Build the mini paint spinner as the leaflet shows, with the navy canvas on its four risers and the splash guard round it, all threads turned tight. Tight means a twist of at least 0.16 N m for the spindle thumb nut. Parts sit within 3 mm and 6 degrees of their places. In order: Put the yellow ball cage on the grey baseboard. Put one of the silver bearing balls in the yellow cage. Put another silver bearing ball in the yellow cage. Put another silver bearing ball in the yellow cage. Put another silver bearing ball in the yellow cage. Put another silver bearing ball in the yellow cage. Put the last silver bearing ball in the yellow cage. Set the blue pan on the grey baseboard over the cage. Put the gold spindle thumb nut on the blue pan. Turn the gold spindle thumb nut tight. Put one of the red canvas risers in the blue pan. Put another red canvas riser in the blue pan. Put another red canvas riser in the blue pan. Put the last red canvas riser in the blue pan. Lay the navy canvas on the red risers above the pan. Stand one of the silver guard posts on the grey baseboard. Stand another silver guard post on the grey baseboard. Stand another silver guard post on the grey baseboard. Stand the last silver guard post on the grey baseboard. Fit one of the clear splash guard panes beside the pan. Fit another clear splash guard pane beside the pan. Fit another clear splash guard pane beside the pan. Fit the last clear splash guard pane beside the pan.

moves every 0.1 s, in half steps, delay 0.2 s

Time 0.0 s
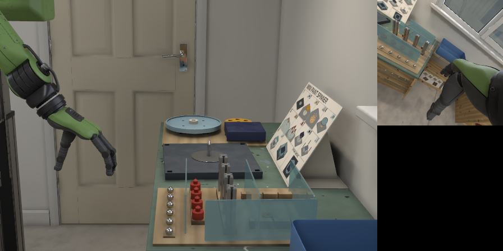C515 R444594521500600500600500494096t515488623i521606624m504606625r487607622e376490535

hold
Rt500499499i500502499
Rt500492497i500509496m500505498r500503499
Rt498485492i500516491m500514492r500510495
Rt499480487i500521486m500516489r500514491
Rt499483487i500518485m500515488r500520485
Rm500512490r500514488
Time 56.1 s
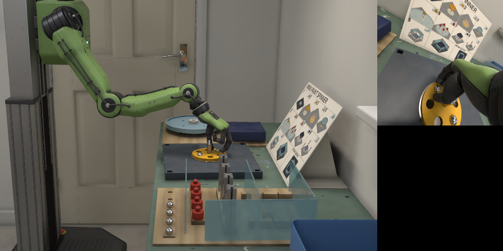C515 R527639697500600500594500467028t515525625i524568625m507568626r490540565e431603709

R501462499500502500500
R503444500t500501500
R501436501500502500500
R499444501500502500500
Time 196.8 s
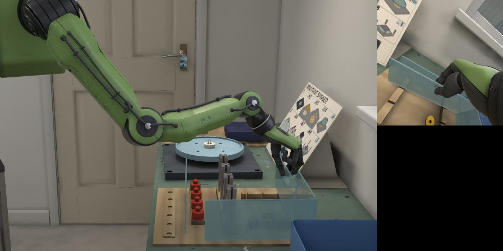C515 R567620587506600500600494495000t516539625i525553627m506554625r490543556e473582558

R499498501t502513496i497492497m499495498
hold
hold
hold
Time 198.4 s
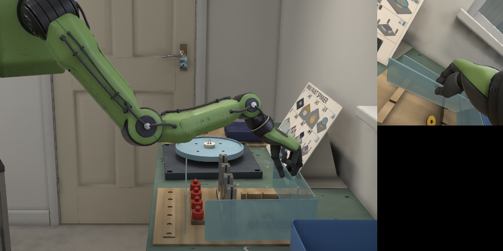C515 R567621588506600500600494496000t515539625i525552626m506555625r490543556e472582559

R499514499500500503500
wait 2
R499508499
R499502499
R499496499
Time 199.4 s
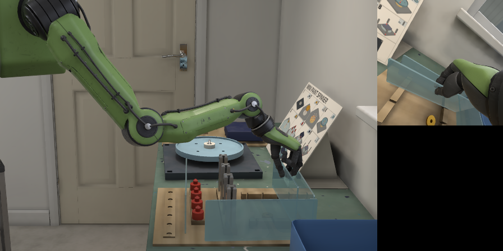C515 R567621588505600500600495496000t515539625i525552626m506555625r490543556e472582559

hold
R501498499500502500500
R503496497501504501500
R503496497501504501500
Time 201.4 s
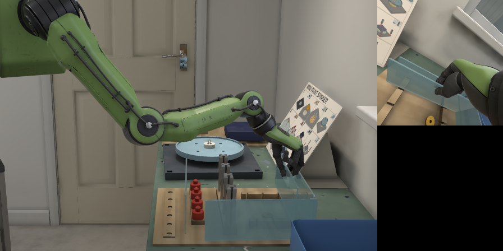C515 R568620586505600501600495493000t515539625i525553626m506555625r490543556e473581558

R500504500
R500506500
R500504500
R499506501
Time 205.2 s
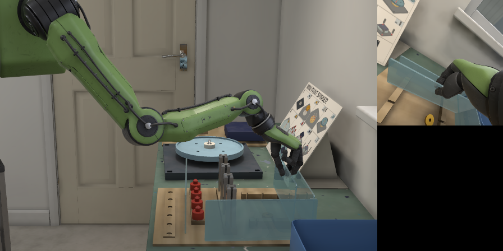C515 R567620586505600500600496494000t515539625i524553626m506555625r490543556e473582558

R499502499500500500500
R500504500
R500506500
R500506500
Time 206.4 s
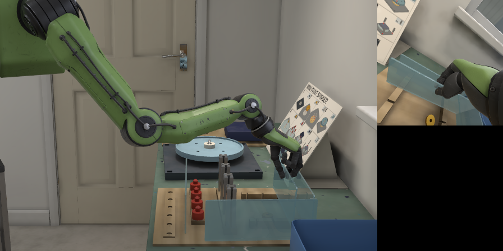C515 R567621586506600501600494494000t514539624i523553626m506555625r490543556e472582558

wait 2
R497508500
R497502500
R499496499
R499492499
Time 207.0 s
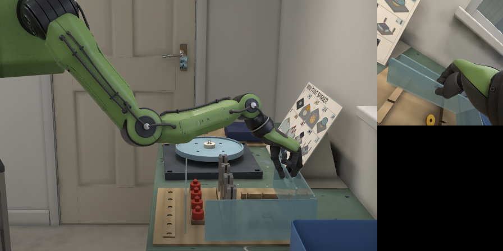C515 R567621586506600501600494494000t514539624i523553626m506554625r490543556e472582558

R500492500
hold
R500496500
hold
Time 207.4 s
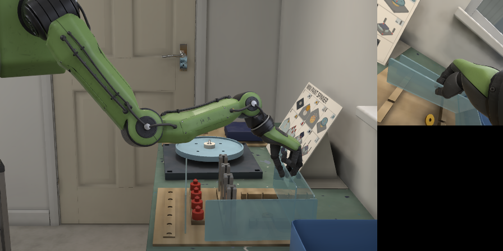C515 R567620586505600500600495494000t515539625i524553626m506555625r490543556e472582558

hold
hold
R501498501501500499500
R501498501503500497500
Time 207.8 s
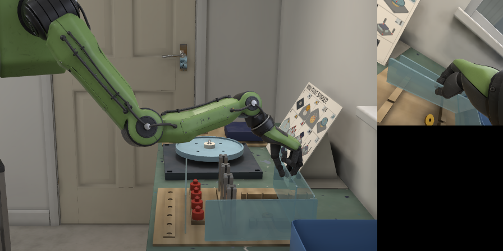C515 R567620586505600500600495494000t515539625i524553626m506555625r490543556e472582558

R503498503502500496500
R503498503502500496500
hold
hold
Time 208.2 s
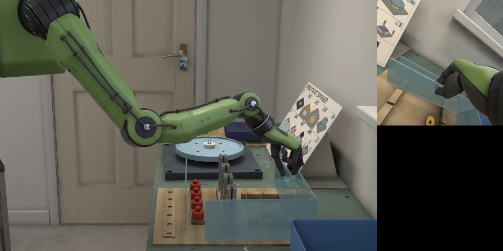C515 R567620587507600501600493494000t515539625i524553626m506555625r490543556e472582557

R499498501
hold
hold
R499500501501502499500
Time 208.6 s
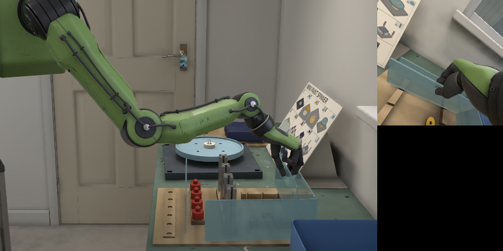C515 R567620587508600502600492494000t515539625i524553626m506555625r490543556e472582557

hold
R499502501
R500502500500500500500
hold
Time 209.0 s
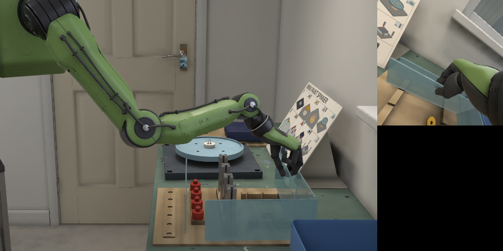C515 R567620587508600503599492493000t515539625i524553626m506555625r490543556e471583557

R500502500
R500504500
R499506501
R499506501
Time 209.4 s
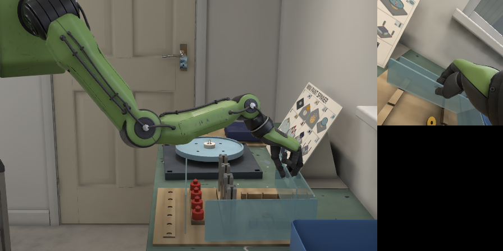C515 R567621587508600503599492493000t515539625i524553626m506555625r490543556e471583557

R500506500
R500504500t501512496i498492496m500494496
R500504500
hold
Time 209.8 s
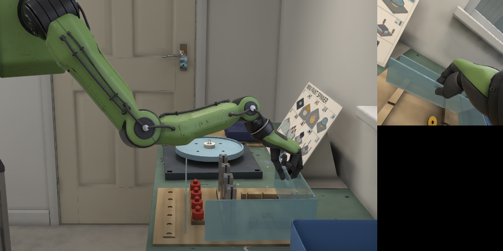C515 R567623587508600503599492493000t515539625i524553626m506555625r490543556e471583557

R499500501500500500500
hold
hold
hold
R499508499
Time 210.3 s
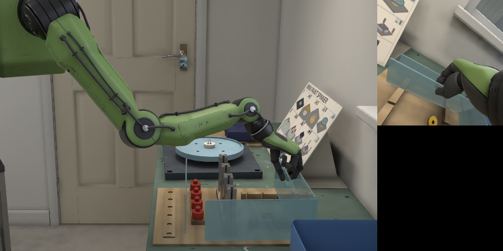C515 R567623587508600503599492493000t514539625i523553626m506555625r490543556e471583557

R500516497
R499512499503502500500
R500502500
R500498500500500500500
hold
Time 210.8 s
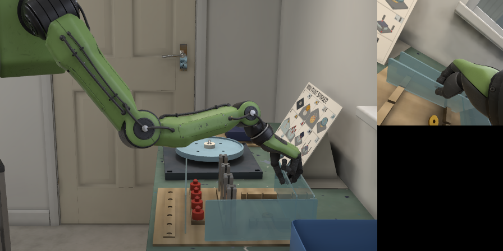C515 R567626586508600504599492493000t514539625i523553626m506555625r490543556e471583557

hold
Rt502509497i499494498m500496498
Rt501503499i500498499m500499499
Rt500499500i500501500m500501500
Rt500498500i499502500m500502500
Rt500497500i500503500m500503500
Rt500496500i500504500m500504500
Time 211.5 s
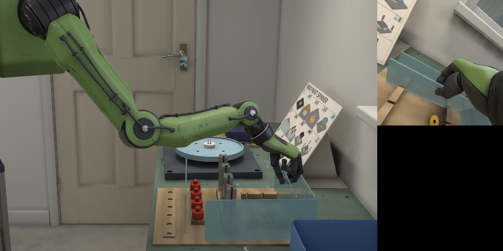C515 R567625586508600504599492493002t514538625i524554626m506556625r490543556e471583557

Rt500490500i500512500m500510501r500498504
Ri500510500m500508501r500499505
Rt501494500r500499505
Rm500501500r500499506
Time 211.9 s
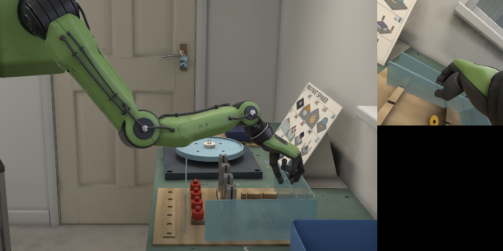C515 R567625586508600504599492493012t514533625i524559626m506561625r490543557e471583557

hold
Rr500499504
hold
hold
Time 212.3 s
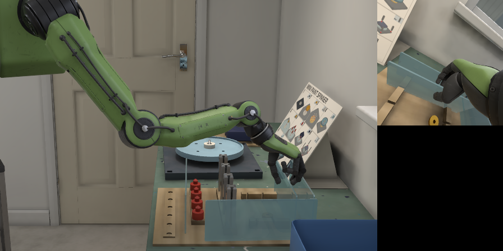C515 R567625586508600504599492493024t515527625i524566626m506566626r490541564e471583557

R500482500500502500500t500493500i500507500m500507500
R500462500t500491500i500509500m500509500
R500444500500504500500
R500436500500506500500
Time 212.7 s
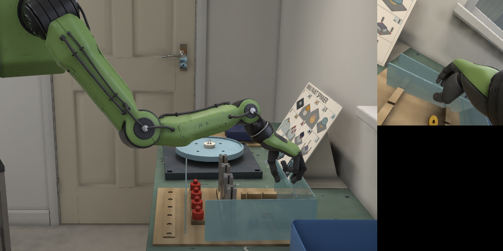C515 R567624586508600504599492492027t515526625i524568626m506567626r490540566e471583557

R500444500
R499462501500502500500
R499480501
R500492500
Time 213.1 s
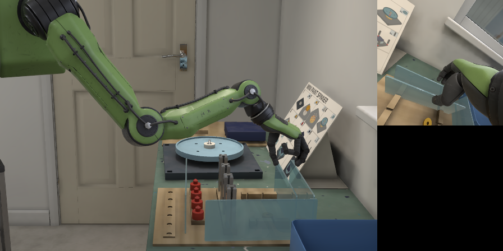C515 R567612586509600503599492489042t515518625i524575626m506575626r490540566e473581556

hold
hold
B500500499
B500500492
B500500479
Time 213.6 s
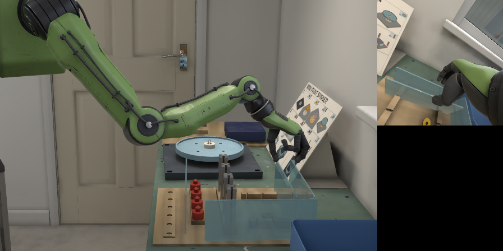C515 R567609586509600503599492488042t515518625i524575626m506575626r490540566e473581556

B500500463
R499500496500502500500 B500500449
B500500439
B500500432
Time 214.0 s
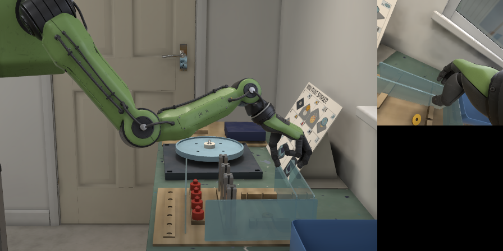C515 R566609572509600502598492481042t515518625i524575626m506575626r490540566e471581551

R500500500 B500500428
B500500427
B500500431
B500500438
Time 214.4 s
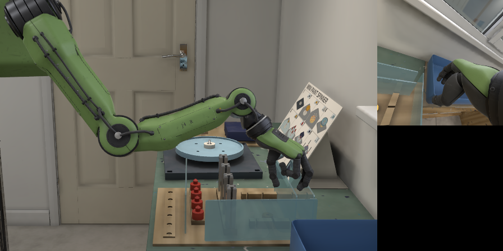C515 R558609535509600501591492460042t515518625i524575626m506575626r490540566e462581535

B500500448
R500498503 B500500460
B500500475
R501500501 B500500489
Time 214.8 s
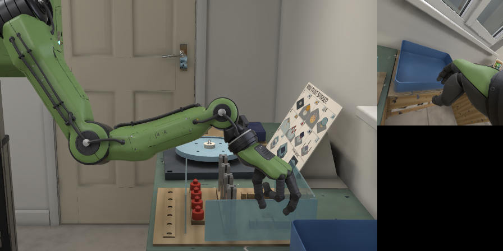C515 R547609507509600499584492446042t515518625i524575626m506575626r490540566e450581521

R503500503
R503500503500500500500
hold
hold
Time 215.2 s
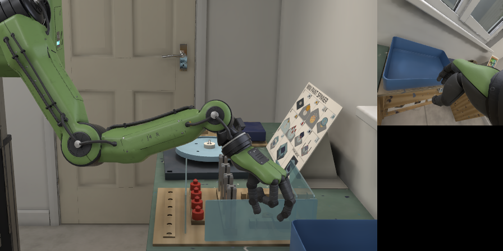C515 R543609500509600499581492442042t515518625i524575626m506575626r490540566e447581518

hold
R500504500
R500516500e500516500
R500530500e500532500
R500532500e500536500
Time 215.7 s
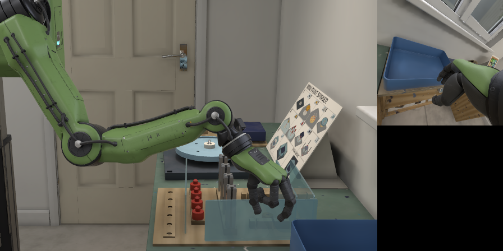C515 R543610500509600499581492442042t515518625i524575626m506575626r490540566e447581518

R501520501e500522500
hold
hold
hold
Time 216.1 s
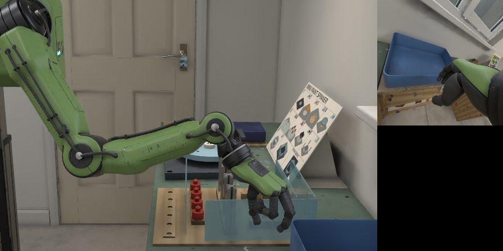C515 R544616500509600499581492442042t515518625i524575626m506575626r490540566e447587518

hold
R503498519499494501500
R506492540497486503500
R509488561496476504500
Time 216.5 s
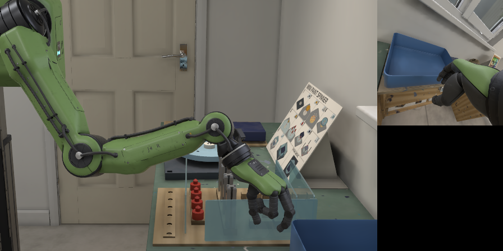C515 R543616501509600499582492443042t515518625i524575626m506575626r490540566e447587518

R511488576494470505500
R513490584495468507500
R513492587494466505500
R513492587496464504500
